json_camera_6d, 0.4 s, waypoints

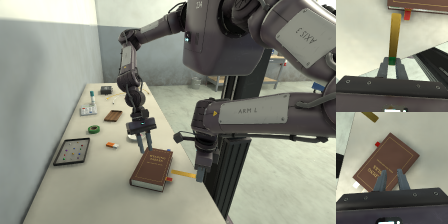R -89 151 700, 20 98 3, -85 19 -50, 25. L 109 217 589, -5 90 44, 22 -42 88, 17. Base. Camera 541, 5 -90 -43
{"right": {"position": [-0.089, 0.151, 0.700], "rotation": [0.493, -0.073, -0.867, -0.847, 0.189, -0.497], "gripper": 0.025}, "left": {"position": [0.109, 0.217, 0.589], "rotation": [-0.973, -0.142, 0.179, 0.223, -0.416, 0.882], "gripper": 0.017}, "base": [0.000, 0.000, 0.000]}

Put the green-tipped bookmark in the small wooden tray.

{"right": {"position": [-0.089, 0.150, 0.702], "rotation": [0.498, -0.077, -0.864, -0.843, 0.192, -0.503], "gripper": 0.025}, "left": {"position": [0.108, 0.217, 0.590], "rotation": [-0.975, -0.141, 0.173, 0.217, -0.408, 0.887], "gripper": 0.000}, "base": [0.011, -0.038, -0.129]}
